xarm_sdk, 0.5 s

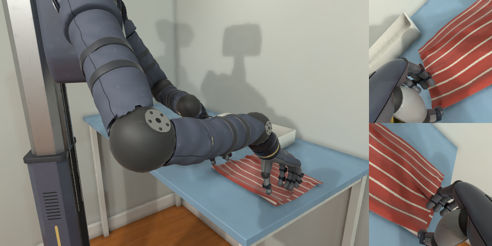R 504 -219 44, 4 1 -100, 90 44 4, 40, tips 15 22 124, 21 75 125, 4 78 125, -12 76 121, -27 78 110. L 404 -21 43, 3 2 -100, -90 -44 -3, 39, tips 15 -22 124, 21 -75 125, 4 -77 125, -13 -76 122, -27 -78 110. Base. Camera 173 -854 442, 13 94 -30, 99 -15 -2
right.set_servo_cartesian([504.3, -218.6, 43.8, 177.8, 0.2, 116.2])
right.set_gripper_position(351)
right.move_thumb(15.4, 21.6, 123.8)
right.move_index(21.0, 75.0, 125.2)
right.move_middle(4.0, 77.5, 125.0)
right.move_ring(-12.4, 75.9, 121.4)
right.move_little(-27.3, 77.9, 109.6)
left.set_servo_cartesian([403.6, -20.7, 42.8, -178.1, 0.3, -63.9])
left.set_gripper_position(346)
left.move_thumb(15.4, -21.7, 124.0)
left.move_index(21.0, -75.0, 125.1)
left.move_middle(4.2, -76.7, 125.1)
left.move_ring(-12.7, -75.8, 121.5)
left.move_little(-27.4, -77.7, 109.6)
base.move(0.0, 0.0, 0.0)

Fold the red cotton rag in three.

right.set_servo_cartesian([497.7, -221.5, 25.4, 176.7, -0.2, 116.2])
right.set_gripper_position(322)
right.move_thumb(15.4, 21.4, 124.0)
right.move_index(20.9, 72.9, 125.2)
right.move_middle(4.1, 72.8, 125.0)
right.move_ring(-12.4, 73.2, 121.4)
right.move_little(-27.3, 74.9, 109.6)
left.set_servo_cartesian([396.4, -24.0, 24.8, -176.6, 0.4, -63.4])
left.set_gripper_position(322)
left.move_thumb(15.5, -20.9, 123.8)
left.move_index(21.0, -72.5, 125.2)
left.move_middle(4.2, -72.7, 125.1)
left.move_ring(-12.7, -73.0, 121.5)
left.move_little(-27.4, -74.7, 109.6)
